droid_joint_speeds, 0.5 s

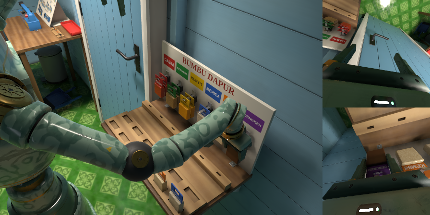R joints 61 43 -40 57 83 -93 29, 618 -463 123, 32 -1 -95, 0 100 -1, 55. L joints 131 25 -103 79 150 -122 102, 522 164 445, 18 14 -97, -16 98 11, 110. Torso joints 381. Base. Camera 98 -777 780, 44 63 -64, 82 -57 0

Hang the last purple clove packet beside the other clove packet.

[-0.01, 0.01, 0.00, 0.01, 0.00, 0.00, 0.00, 0.35, 0.00, 0.00, 0.00, 0.00, 0.00, 0.00, 0.00, 0.00, 0.000, 0.000, 0.000, 0.000]
